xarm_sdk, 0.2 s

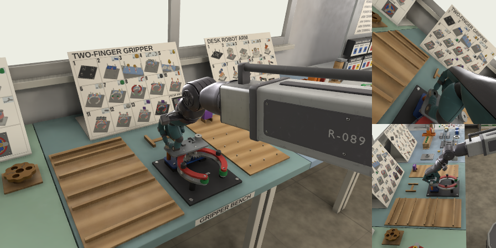R 685 90 67, 0 1 -100, 100 4 0, 1, tips 18 33 104, 19 63 104, 6 34 79, -8 30 72, -17 31 64. Base. Camera 83 401 510, 75 -45 -48, -49 -87 5
arm.set_servo_cartesian([684.7, 90.2, 66.9, -179.8, -0.5, 92.5])
arm.set_gripper_position(6)
arm.move_thumb(17.8, 33.0, 103.6)
arm.move_index(19.0, 63.2, 104.0)
arm.move_middle(6.2, 34.0, 79.1)
arm.move_ring(-8.2, 29.9, 72.0)
arm.move_little(-17.1, 31.1, 64.1)
base.move(0.0, 0.0, 0.0)

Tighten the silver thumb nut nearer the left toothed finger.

arm.set_servo_cartesian([683.4, 91.6, 65.0, -179.8, -0.5, 68.5])
arm.set_gripper_position(0)
arm.move_thumb(17.8, 38.0, 100.6)
arm.move_index(19.0, 56.2, 102.0)
arm.move_middle(7.2, 33.0, 76.1)
arm.move_ring(-8.2, 28.9, 68.0)
arm.move_little(-16.1, 31.1, 62.0)
base.move(0.0, -0.2, 0.0)
